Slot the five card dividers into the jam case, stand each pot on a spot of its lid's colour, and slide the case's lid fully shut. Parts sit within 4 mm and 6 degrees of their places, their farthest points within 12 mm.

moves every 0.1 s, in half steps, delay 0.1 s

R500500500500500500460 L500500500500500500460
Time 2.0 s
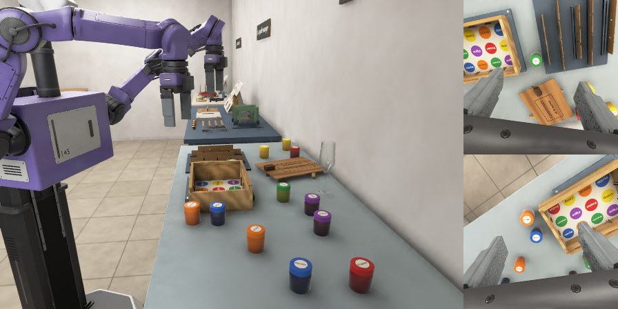C517 R465542462500600500527500596094e385483436 L486530545500600500527500596094e423503593

R503510490500504500460 L495514504500498500460
R507528475500508500469 L490534508500494500460
R515552453500514500500 L481564516500488500460
R522576433500520500500 L475592523500484500468
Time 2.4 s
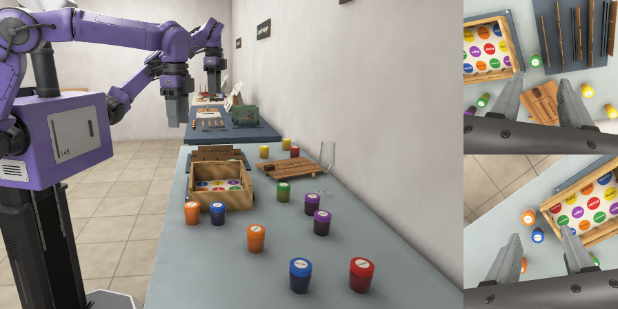C517 R466545459500600500530500595051e386484435 L485534547500600500524500597016e422505596

R529592417500526500500 L468614528500482500500e484570567
R532602409500528500500 L465626531500480500500e482582568
R532604405500530500500 L463632532500478500500
R532606405499530498500 L462632533500478500500
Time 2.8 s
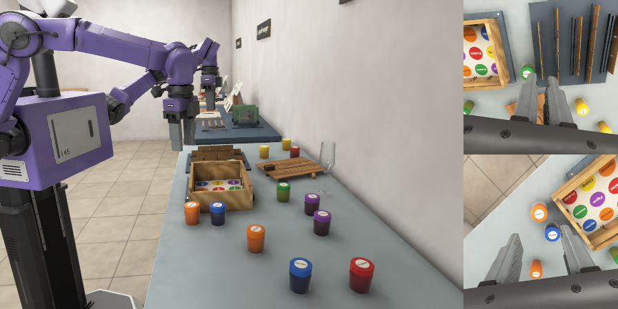C517 R471561445499600500544500590051e391487431 L480553551500600500514500599014e419517606

R531604405499530498500 L461632531500478500500
R529604406499530498500 L461632531498478501500
R527594413499528498500 L461632531498478501500
R524580426499524498500 L463630530500478500500
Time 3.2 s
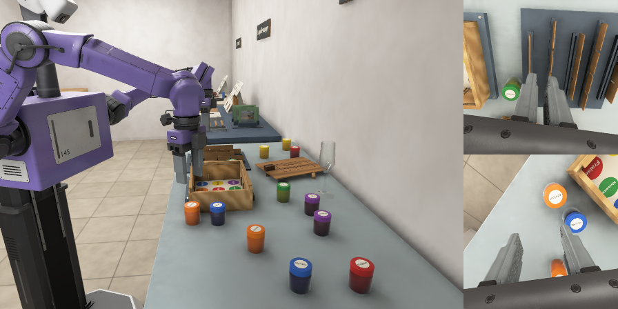C517 R476577431500600501558500582051e397493426 L474574557500600500501500600014e414531615

R517556448497516499500 L466618529501480502500
R509532470 L471600525501484502500
L479570517500488500500
L487540510
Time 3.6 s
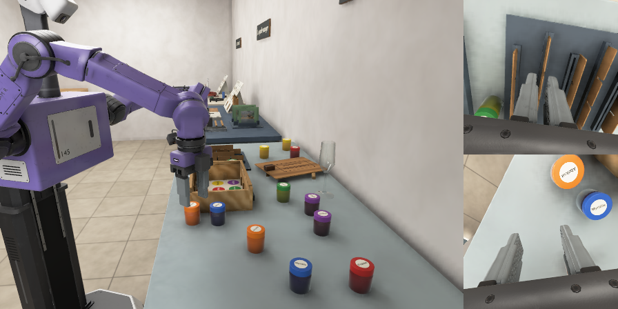C517 R478584424500600500563500577051e401497424 L469591561500600500492500600014e409543619

R499502498500500500500
hold
R500500500
hold
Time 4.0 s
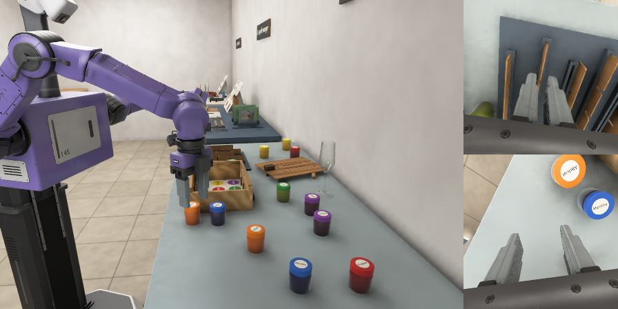C517 R478584424500600500563500577051e401497424 L469593561500600500490500600014e408545619

hold
hold
L520502502
L543508504
L568512507
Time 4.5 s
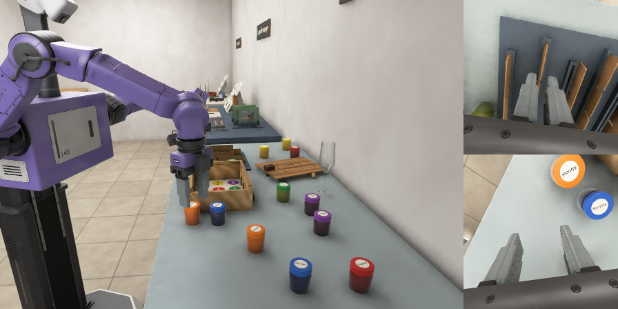C517 R478584424500600500563500577051e401497424 L470594561500600500490500600014e410543619

L579516509
L577524508500502500500
L565532506e543470472
L545538503
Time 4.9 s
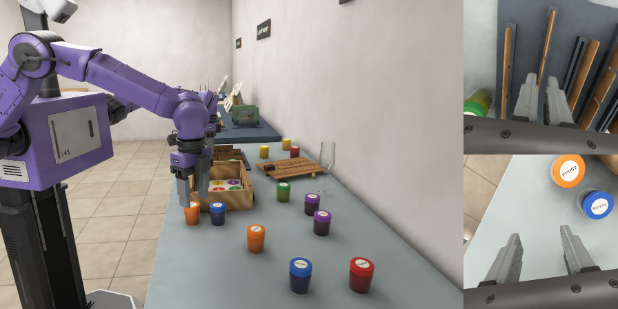C517 R478584424500600500563500577051e401497424 L481597563499600500491500600014e417534614

L525538503
L510528503
L503516501
hold
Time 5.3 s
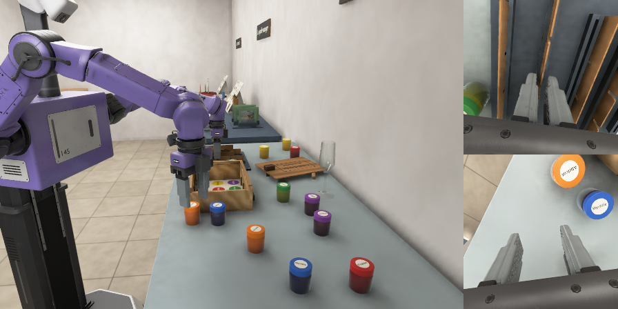C517 R478584424500600500563500577051e401496424 L486602563499600500491500600014e419534613

L499502498500500500486
hold
L500500500
hold
